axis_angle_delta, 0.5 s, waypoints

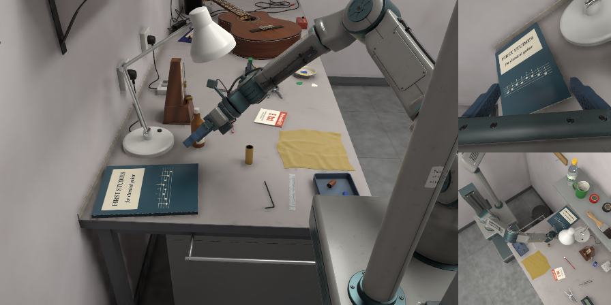R 461 513 122, -22 74 -64, 88 -13 -45, 110. Camera -465 377 756, 81 3 -59, 4 -100 1

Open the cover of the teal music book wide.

position: 1.6 -0.2 -0.4; rotation: 0.57 0.46 0.68 12.3
